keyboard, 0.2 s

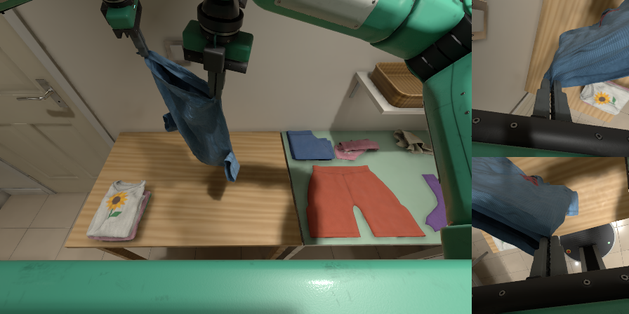R -43 246 361, -14 99 10, 98 15 -15, 2. L -253 246 552, -1 97 24, 10 24 -97, 3. Base. Head 0 53. Camera 781, 0 80 60, 100 0 0

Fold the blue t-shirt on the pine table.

R> a19 s8 k2 e6 j2 z2 L> r1 w8 e5 j2 x2
